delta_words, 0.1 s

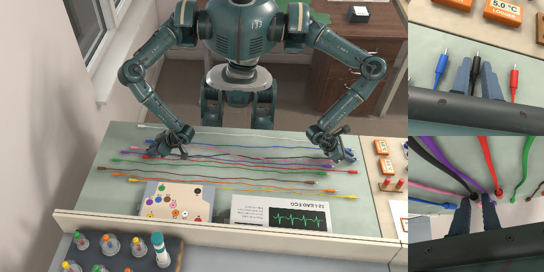R -265 1128 957, -74 64 21, -27 0 -96, 18. L 542 1130 889, 77 63 -4, -6 0 -100, 17. Base. Camera 1145, -3 74 67, 100 4 0

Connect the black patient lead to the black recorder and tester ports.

R down 5 tipaway 0 close 1 L down 2 near 1 tipaway 0 open 1 B500500500
